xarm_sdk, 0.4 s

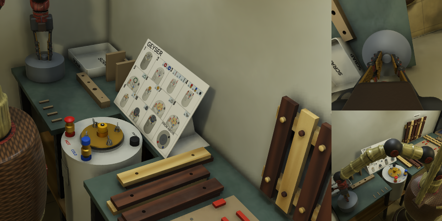R 348 639 101, 0 -1 -100, -98 18 0, 30. Base. Camera 5 -1181 986, 40 75 -54, 90 -43 7
arm.set_servo_cartesian([347.9, 639.4, 101.2, -179.8, -0.3, -100.1])
arm.set_gripper_position(192)
base.move(0.0, 0.0, 0.0)

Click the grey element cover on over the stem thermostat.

arm.set_servo_cartesian([357.9, 561.2, 145.2, -179.8, -0.4, -100.1])
arm.set_gripper_position(132)
base.move(0.1, 0.0, 0.0)
